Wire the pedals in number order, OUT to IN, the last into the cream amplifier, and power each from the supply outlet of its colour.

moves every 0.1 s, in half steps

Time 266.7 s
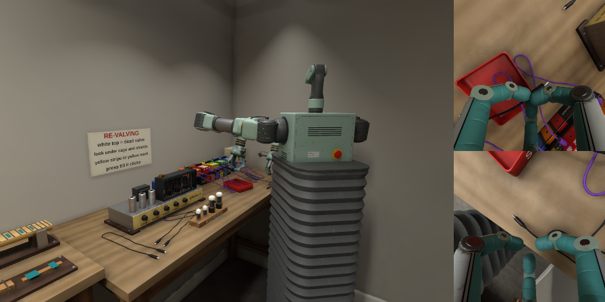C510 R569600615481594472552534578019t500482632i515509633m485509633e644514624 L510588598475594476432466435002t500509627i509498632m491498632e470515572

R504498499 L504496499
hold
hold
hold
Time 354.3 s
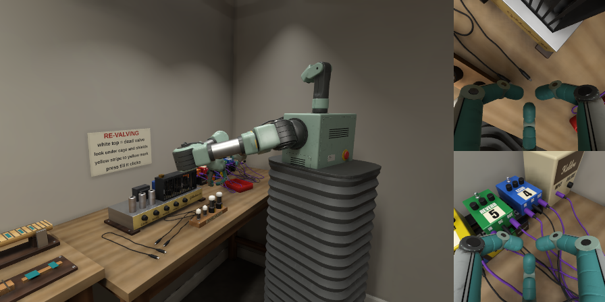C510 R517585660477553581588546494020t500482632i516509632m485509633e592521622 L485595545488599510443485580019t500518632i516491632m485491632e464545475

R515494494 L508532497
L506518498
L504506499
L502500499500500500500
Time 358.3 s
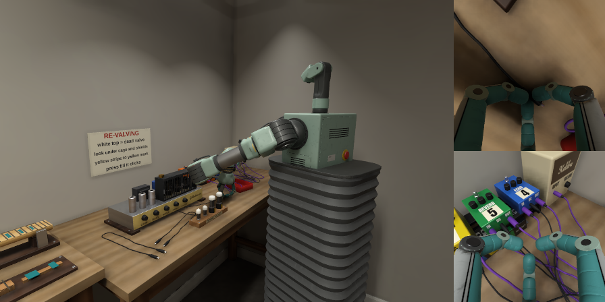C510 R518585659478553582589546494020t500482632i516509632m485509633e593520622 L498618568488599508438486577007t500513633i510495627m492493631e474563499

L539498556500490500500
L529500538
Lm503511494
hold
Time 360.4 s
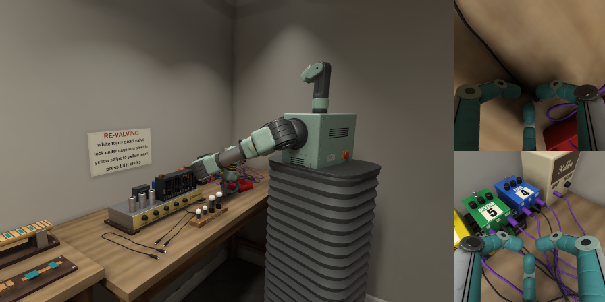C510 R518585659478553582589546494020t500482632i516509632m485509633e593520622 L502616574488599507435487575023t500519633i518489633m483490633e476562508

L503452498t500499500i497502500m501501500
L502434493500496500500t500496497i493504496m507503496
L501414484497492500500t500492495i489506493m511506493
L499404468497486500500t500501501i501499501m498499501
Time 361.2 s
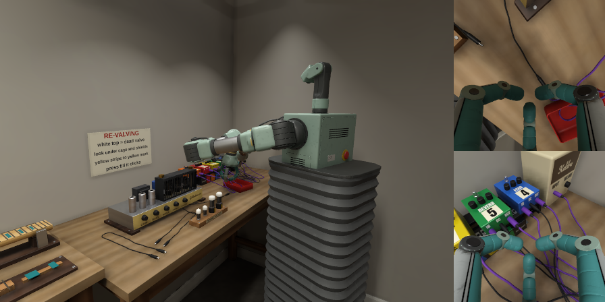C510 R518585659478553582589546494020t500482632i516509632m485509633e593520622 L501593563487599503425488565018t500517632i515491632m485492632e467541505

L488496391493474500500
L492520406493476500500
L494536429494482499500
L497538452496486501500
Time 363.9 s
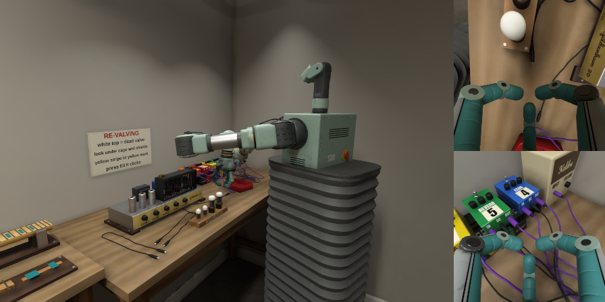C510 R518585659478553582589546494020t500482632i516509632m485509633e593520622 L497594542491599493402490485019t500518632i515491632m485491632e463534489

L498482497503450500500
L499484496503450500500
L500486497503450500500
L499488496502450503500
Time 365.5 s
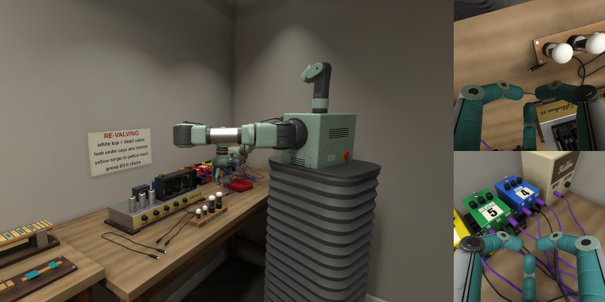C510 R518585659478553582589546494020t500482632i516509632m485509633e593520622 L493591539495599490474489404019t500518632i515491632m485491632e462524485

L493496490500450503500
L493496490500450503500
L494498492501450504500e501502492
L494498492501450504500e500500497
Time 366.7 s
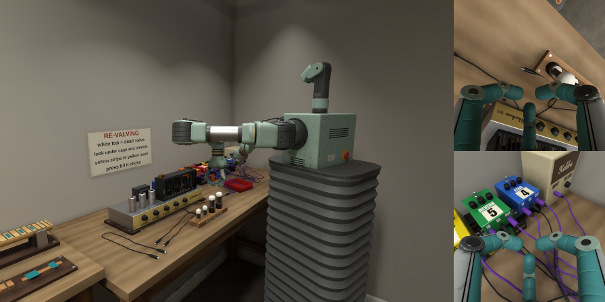C510 R518585659478553582589546494020t500482632i516509632m485509633e593520622 L490592536501599486555488418019t500518632i515491632m485491632e461521481

L499506498498450504500
L499506498497450502500
L500508497497452502500
L500512497498454501500
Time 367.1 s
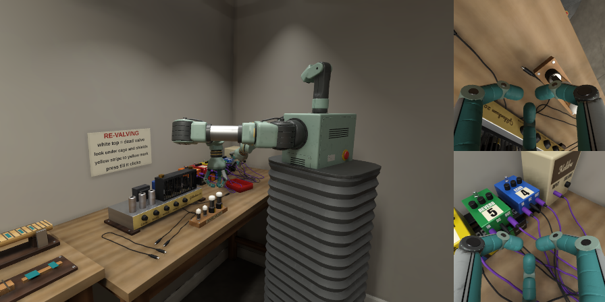C510 R518585659478553582589546494020t500482632i516509632m485509633e593520622 L489594536504599485576488436019t500518632i515491632m485491632e461520481

L500518497498458501500
L500524497498466501500
L502524496498476501500
L502520499498484501500
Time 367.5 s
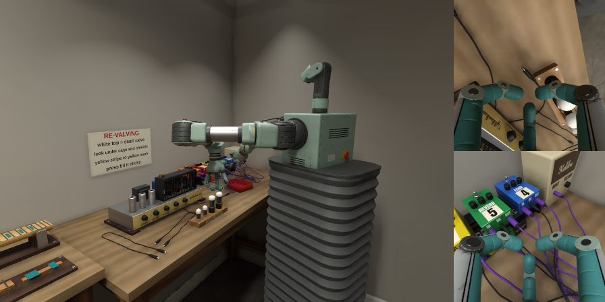C510 R518585659478553582589546494020t500482632i516509632m485509633e593520622 L489598536506599485587488452019t500518632i515491632m485491632e461521481

L503514500
hold
hold
hold
hold
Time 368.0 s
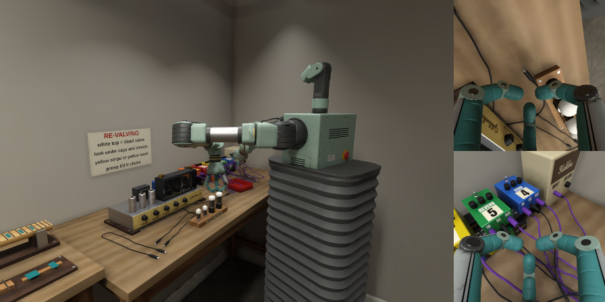C510 R518585659478553582589546494020t500482632i516509632m485509633e593520622 L489600536506599485588487454019t500518632i515491632m485491632e461522481

L505510496
L505526494
L506550491
L504566489501498502500
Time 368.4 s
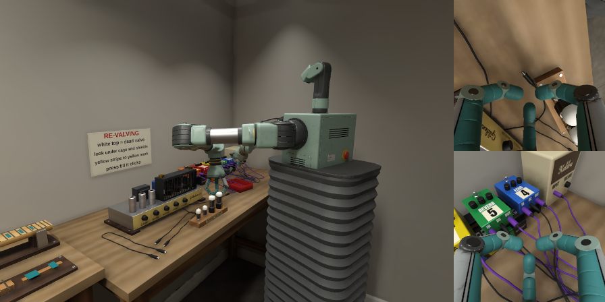C510 R518585659478553582589546494020t500482632i516509632m485509633e593520622 L489605535506599485588487454019t500518632i515491632m485491632e461525481

L506572491
L505566494
L505552496
L503538498
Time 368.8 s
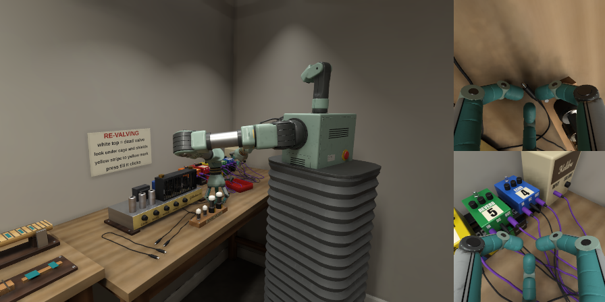C510 R518585659478553582589546494020t500482632i516509632m485509633e593520622 L489616534506599485588488455019t500518632i515491632m485491632e462531481

L503524498
L503512498
L502506499
hold
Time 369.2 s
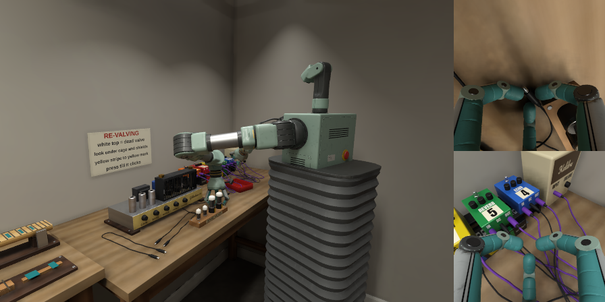C510 R518585659478553582589546494020t500482632i516509632m485509633e593520622 L489618534506599486588488455019t500518632i515491631m485491632e462533482

hold
Lt500496500i498501501m503502500
Lt500495500i497502501m504502500
L503498498t500495500
Lt500501500i497502501m504502500
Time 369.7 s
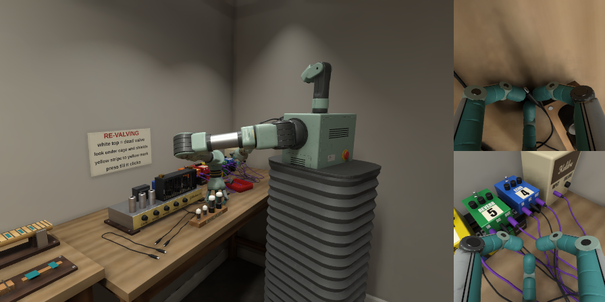C510 R518585659478553582589546494020t500482632i516509632m485509633e593520622 L489618534506599486588488455012t500514633i512493632m487493633e462534482

Lt500499499i499501500m502501499
Lt500496497i495503497m505504496
Lt500492495i493505494m507505493
Lt500492495i492505493m508506493
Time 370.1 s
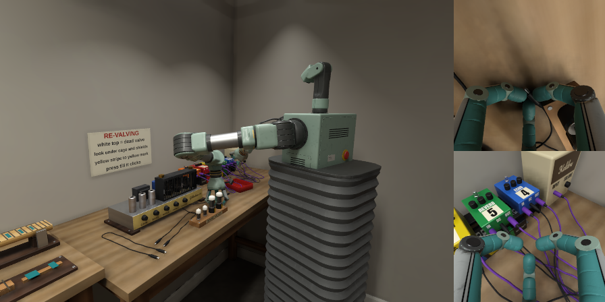C510 R518585659478553582589546494020t500482632i516509632m485509633e593520622 L489618534506599486588488455009t500514632i511493631m490493631e462534482

Lt500493496i493505495m506506495
Lt500494498i495504497m502505498
L504496502
L509496508500502500500t500494497m500506498
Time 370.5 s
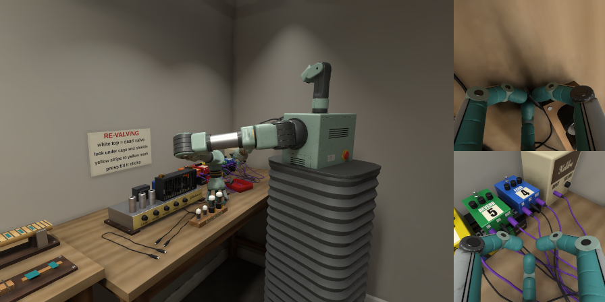C510 R518585659478553582589546494020t500482632i516509632m485509633e593520622 L490618534506599486588488455007t500513632i510493631m492493631e462534482

L516498518500506500500i496505496
L528498534500510500500
L539498548500514500500
L546498558500516500500
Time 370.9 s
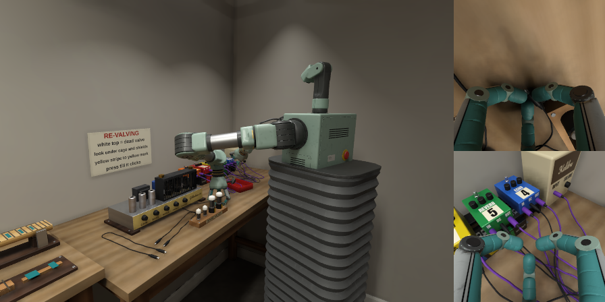C510 R518585659478553582589546494020t500482632i516509632m485509633e593520622 L493618538505599485586488451007t500513632i509493631m492493631e463534488

L550498563500518500500
L550498563500518500500
L551498562500518500500i497506496m500507498
L550498560500518500500
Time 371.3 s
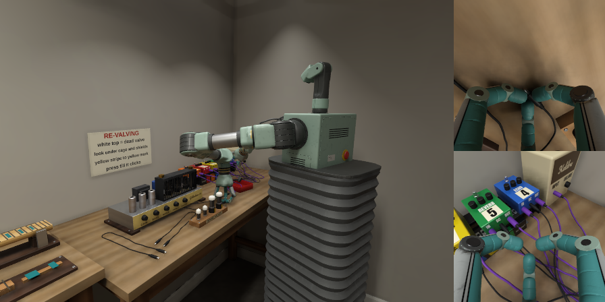C510 R518585659478553582589546494020t500482632i516509632m485509633e593520622 L500618549504599485581488442007t500513632i509493631m492493631e465535501

L549498558500516500500e525514574
L541498552501514502500t500493496m500507498
L532498539500510500500m499506499
L520498523m499507498
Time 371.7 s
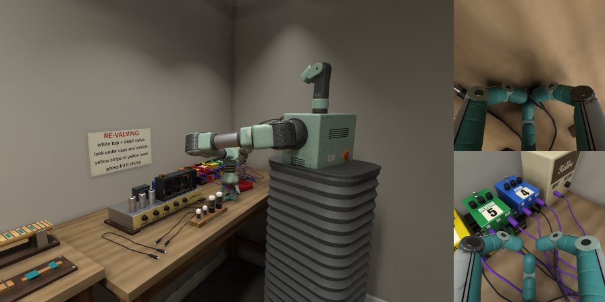C510 R518585659478553582589546494020t500482632i516509632m485509633e593520622 L507618557502599484576488436007t500513632i509493631m491494632e469536511

L513498510500504500500i498506497
Lm500506498
Lt500494496
L502498499
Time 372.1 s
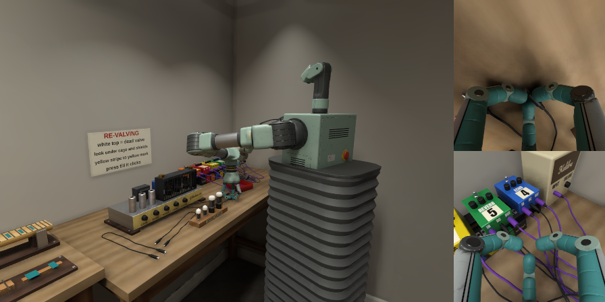C510 R518585659478553582589546494020t500482632i516509632m485509633e593520622 L508618559502599484575488434007t500513632i509493631m491494632e470537513

hold
hold
hold
L499498498
hold
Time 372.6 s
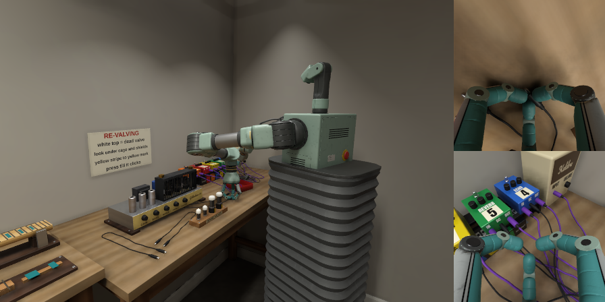C510 R518585659478553582589546494020t500482632i516509632m485509633e593520622 L508618559502599484574488434007t500513632i509494631m491494632e469537513

hold
L502500499
hold
hold
Lt500497498i499503498m500503499
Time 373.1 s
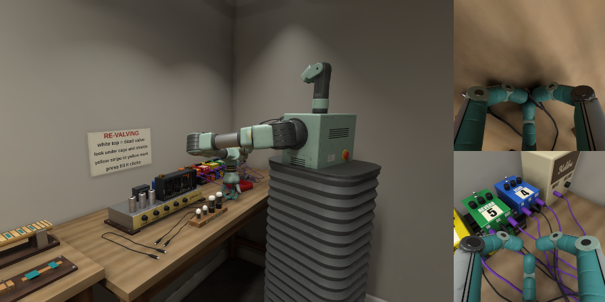C510 R518585659478553582589546494020t500482632i516509632m485509633e593520622 L508618559502599484574488434007t500513632i509494631m491494632e469537513

Lt500499500i500500501m500499500
Lt500502500i501499500m499499500
Lt500503500i503498500m497498500
Lt500504500i504498500m496498500
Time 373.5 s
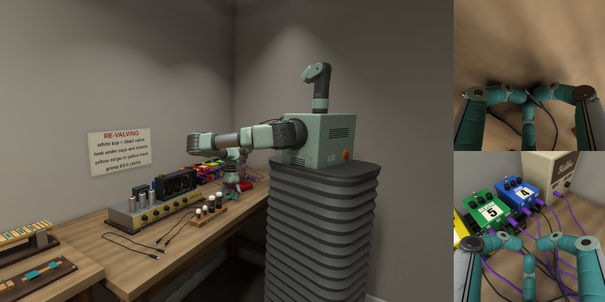C510 R518585659478553582589546494020t500482632i516509632m485509633e593520622 L507619559502599484574488434010t500515632i510493631m490493632e469537513

Lt500505500i506497501m493497500
Lt500503500i507497502
Li508497503m496499501
Li508497504m498499501
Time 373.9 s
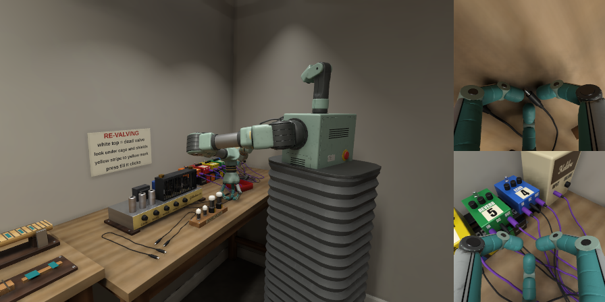C510 R518585659478553582589546494020t500482632i516509632m485509633e593520622 L507618559502599484574488434021t500520632i515491630m484490632e469537513

Lt500500501i507497504
L502494499i507497504
L502488499m499500500
R503498498498502501500 L502480499t500498499i501500501m501501499
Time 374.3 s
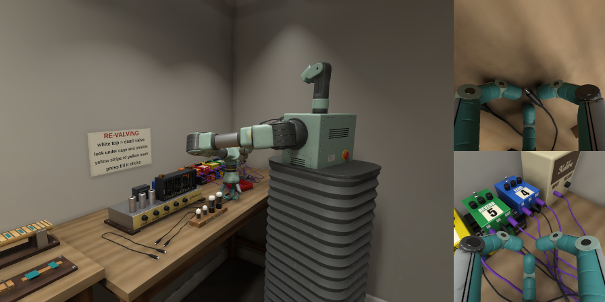C510 R518585659478553582589546494020t500482632i516509632m485509633e593520622 L507618559502599484574488434024t500520633i519489632m483490632e469536513

R506498491497506500500 L503476500t500494497i492504496m507505496
R510496483496512501500 L502466499500498500500t500489493i484509489m514508490
R512494473491520502500 L503454498t500486492i481511486m518510487
R517494462487530502500 L501440494502494499500t500504503i503498504m495497504
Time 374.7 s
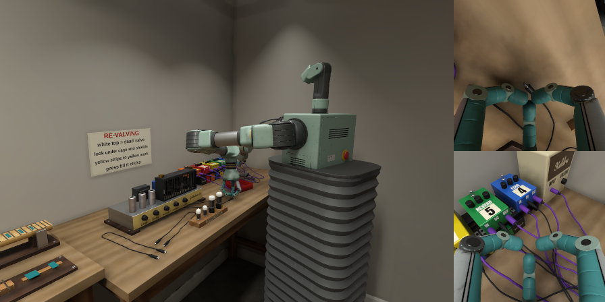C510 R519585657482555581588546488020t500482632i516509632m485509633e591520621 L507613559503599484575488435001t500510627i508496625m494496625e469533513

R520494453485538504500 L498430494500486497500
R522496446484542505500 L494426489499478496500
R524496445484544505500 L492428486498468494500
R524494442482544506500 L488432481497460492500
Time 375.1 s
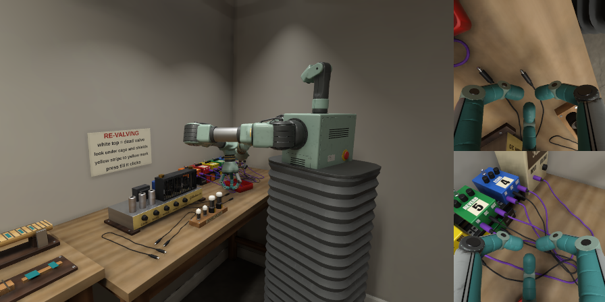C510 R522585649498562578582546465020t500482632i516509632m485509633e586518618 L507602557506599485581486443019t500517633i515491633m485491632e467524509

R525494444483546508500 L488434477498454491500
R525494444484546509500 L485434474498452491500
R525496444484546509500 L484434472501450492500
R526496445486546511500 L483434470501450492500
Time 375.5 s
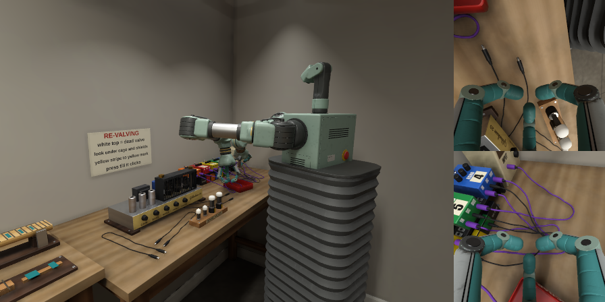C510 R527585640514570570567545442020t500482632i516509632m485509633e581515614 L504592554515598487592482466020t500518633i515491633m485491633e464517501

R526494445485546514500 L482432469501450492500
R526494445487546512500 L480432467501450492500
R526494445488546514500 L480432467501450492500e491478422
R526496445488546514500 L482432466503450490500e494480419
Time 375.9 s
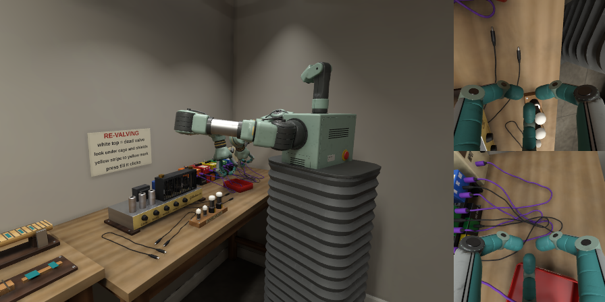C510 R531585631526576560547544423020t500482632i516509632m485509633e578511611 L501581549522597494597477493020t500518633i515491633m485491633e463511488

R526496445489546516500 L482432466503450490500
R526496445490546517500 L482432466504450492500
R528496444490546517500 L482434466504450492500
R529496446493546518500 L482434466505450494500
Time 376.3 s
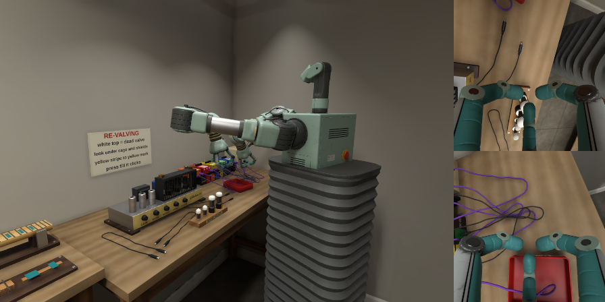C510 R535585622532582548521543412020t500482632i516509632m485509633e578506610 L497570543528596503594472520020t500518633i515491633m485491633e463507474

R529496446493546518500 L482434466505450494500
R529496446496546518500 L483436468505454494500
R528496447496546518500 L484440469505458494500
R528496447499546518500 L489452476505466496500
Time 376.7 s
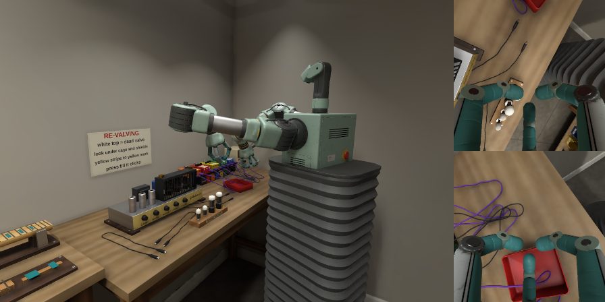C510 R539585612534587537493541409020t500482632i516509632m485509633e579501609 L494560538529595514584468543020t500518633i515491633m485491633e465506461

R528496447499546518500 L493464480503474498500
R528496444502546519500 L497476490502484499500
R528496444502546519500
R528496444503546518500 L502492499
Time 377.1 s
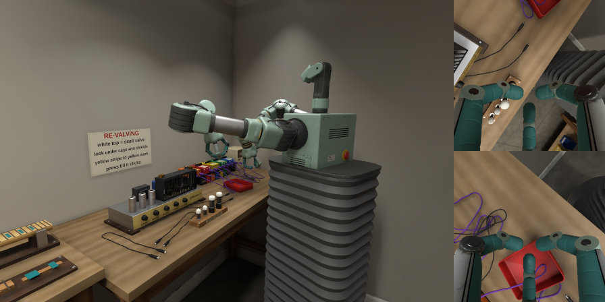C510 R543584603533590528466539415020t500482632i516509632m485509633e581497609 L493556536528594519578466552020t500518633i515491633m485491633e466505456

R529496446503546518500
R531496444506546518500
R530496443506546518500
R528496447508542517500
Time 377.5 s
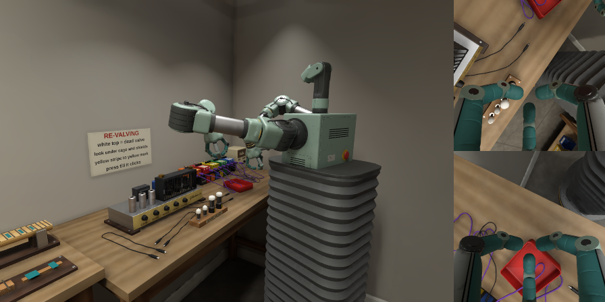C510 R547584594530593523441537428020t500482632i516509632m485509633e582491608 L493556536528594519578466553020t500518633i515491633m485491633e466505456

R524498452508538514500
R521498462506532511500
R516498471505524506500
R511496482504516505500
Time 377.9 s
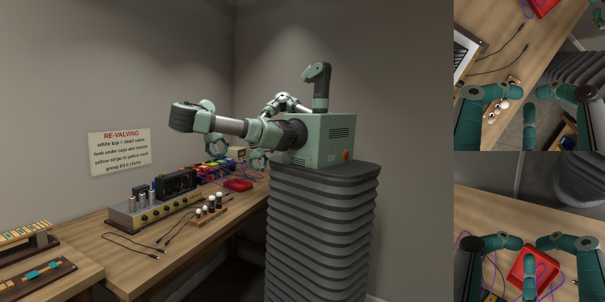C510 R550584587528594521426535442020t500482632i516509632m485509633e582487606 L493556536528594519578466553020t500518633i515491633m485491633e466505456

hold
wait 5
L504496499
hold
hold
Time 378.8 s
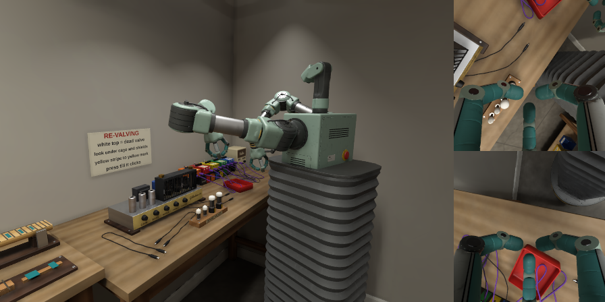C510 R551584586528594521424535445020t500482632i516509632m485509633e582486605 L493556536528594519578466553020t500518633i515491633m485491633e466505456

L504496499 B502502504
B508506516
B515513534
B523519550
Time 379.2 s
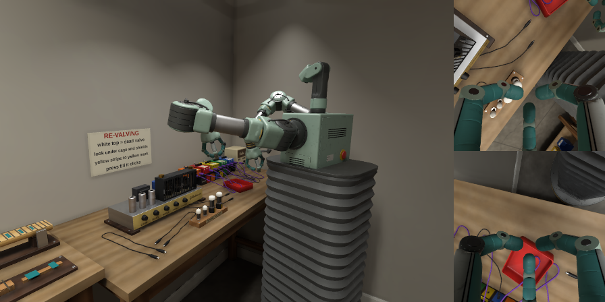C510 R541584584526594522428534440020t500482632i516509632m485509633e573486605 L487555530526594520575467558020t500518633i515491633m485491633e464505450

B528524561
B530527566
B530528566
B528525561
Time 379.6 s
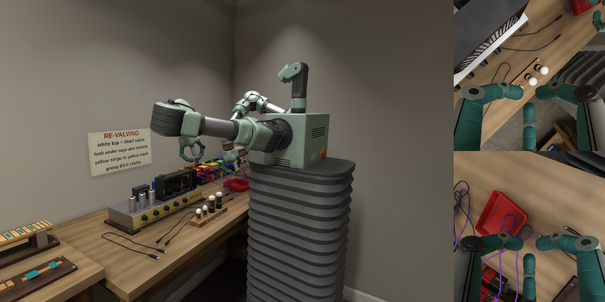C510 R508585573522594527441535427020t500482632i516509632m485509633e538486600 L464556510523594525562466571020t500518633i515491633m485491633e460505428

B523520551
B516514536
B508507518
hold
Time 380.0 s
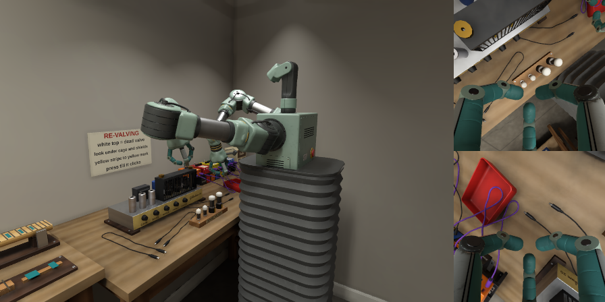C510 R495584565519594529447535422020t500482632i516509632m485509633e518486594 L457556499520594527555466576020t500518633i515491633m485491633e460505414

R508498504
hold
hold
hold
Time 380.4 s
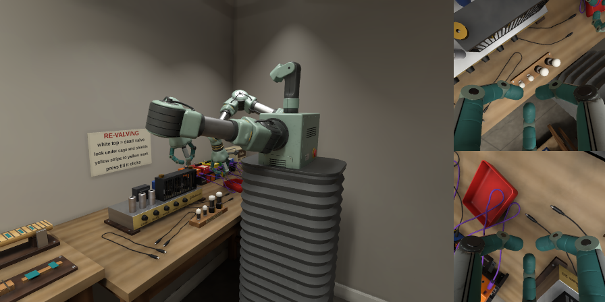C510 R496584566519594529447534422020t500482632i516509632m485509633e518486594 L459555500520594527556466576020t500518633i515491633m485491633e460505415

hold
hold
hold
hold
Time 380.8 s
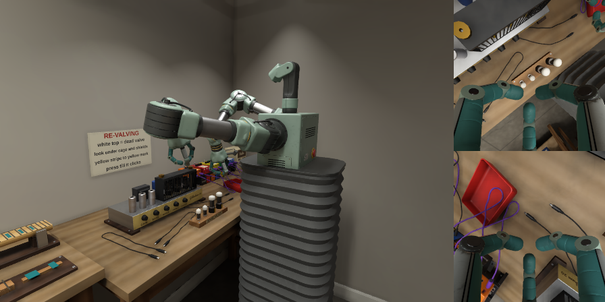C510 R496584566519594529447535422020t500482632i516509632m485509633e518486594 L458556499520594527555466576020t500518633i515491633m485491633e460505415

hold
hold
hold
R510500510 L496502491500504500500
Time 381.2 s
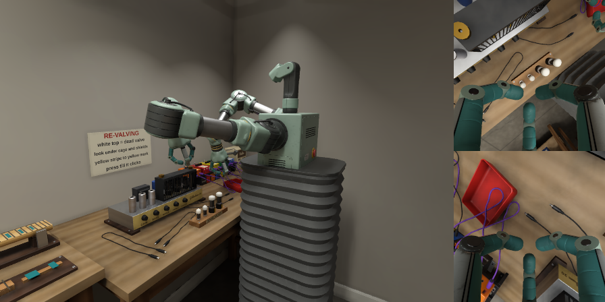C510 R496584566519594529447535422020t500482632i516509632m485509633e518486594 L458556499520594527556466576020t500518633i515491633m485491633e460505415

R519502526 L490508480500510500500
R536506551 L481516464500518500500
R549512568 L471524452500528500500
R552520573 L468532447500538500500
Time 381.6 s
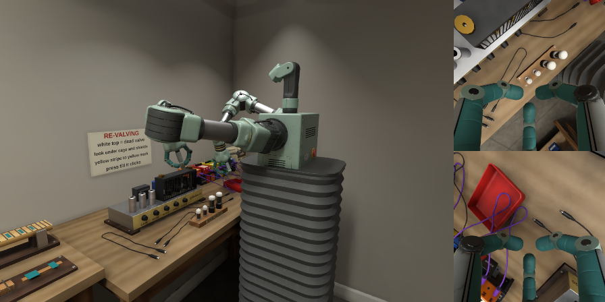C510 R501586574519594529447534422020t500482632i516509632m485509633e521486600 L454559493523594525563466569020t500518633i515491633m485491633e461508412

R546528565 L468536447500544500500
R523534530 L476536461498548501500
R498536491 L485534476498550501500
R470536450 L497530492498552501500
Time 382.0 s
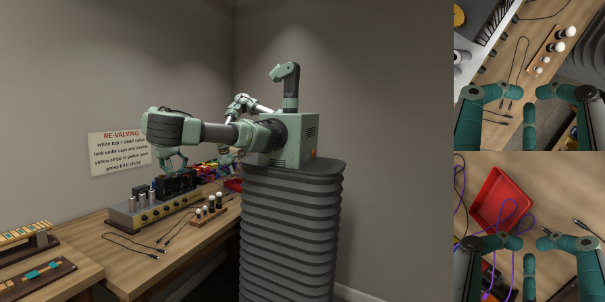C510 R504591578519594529447534422020t500482632i516509632m485509633e524490606 L450565487529594518580466550020t500518633i515491633m485491633e461511411

R455534426 L504526505500552500500
R454534425 L511520514500552500500
R463532438 L516516521500552500500
R478528461 L518512524500552500500
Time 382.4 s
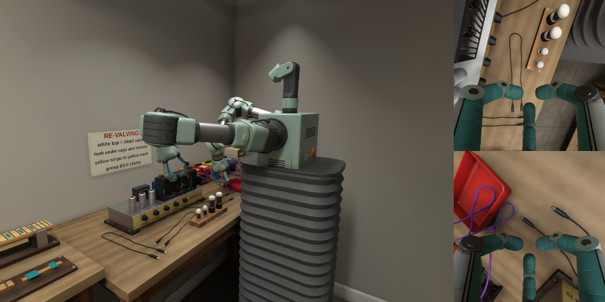C510 R496597567519594529447535423020t500482632i516509632m485509633e515496596 L451569489533594508591466525020t500518633i515491633m485491633e457511417

R493522480 L519510526500552500500
R500514493 L519508526500552500500
R502506499 L518506524501550502500
L517506522500550500500
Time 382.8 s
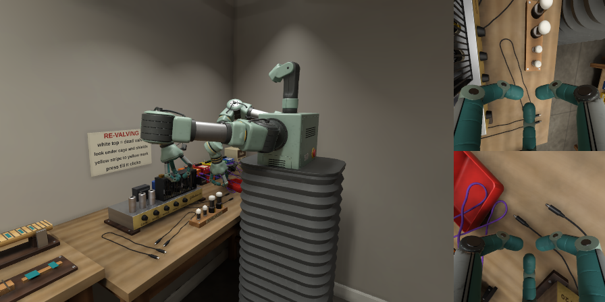C510 R496600565519594529447535422020t500482632i516509632m485509633e513498593 L454571492534594499594466497020t500518633i515491633m485491633e453511425

L516506521500550500500
L516506521500552500500
L514506522500552500500
L511504522500552500500
